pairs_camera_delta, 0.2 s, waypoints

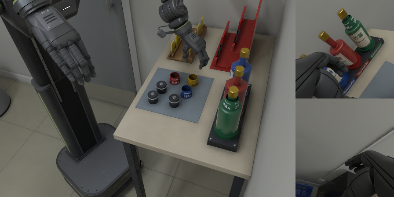R -144 -68 544, 9 69 72, 71 46 -53, 81, tips 13 -10 103, 18 89 104, 3 90 105, -11 90 102, -24 88 86. L 167 -131 996, 10 69 72, -79 -39 48, 52, tips 13 -7 105, 20 -72 106, 5 -71 105, -8 -33 55, -18 -33 49. Base. Camera 823, -9 -69 -72

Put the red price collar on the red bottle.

R: position x=+0 y=+0 z=+0 | L: position x=-24 y=+3 z=+63 rotation rx=+0.2 ry=-0.2 rz=+0.2 grip=+1 thumb thumb_x=+0 thumb_y=+0 thumb_z=+0 index index_x=+0 index_y=+0 index_z=+0 middle middle_x=+0 middle_y=+0 middle_z=+0 ring ring_x=+0 ring_y=+0 ring_z=-1 little little_x=+0 little_y=+0 little_z=+0 | base forward=+0 left=+0 turn_left=+0.0
